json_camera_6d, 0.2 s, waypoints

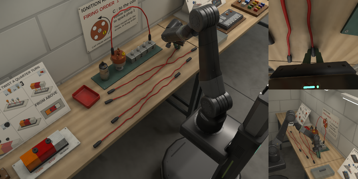R 285 -283 1665, 23 35 91, -84 -40 36, 15. Base. Camera 1118, -3 -64 -77
{"arm": {"position": [0.285, -0.283, 1.665], "rotation": [-0.489, 0.847, -0.207, -0.843, -0.397, 0.363], "gripper": 0.015}, "base": [0.000, 0.000, 0.000]}

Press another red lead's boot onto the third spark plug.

{"arm": {"position": [0.282, -0.290, 1.654], "rotation": [-0.521, 0.823, -0.224, -0.829, -0.426, 0.363], "gripper": 0.000}, "base": [0.000, 0.000, 0.000]}
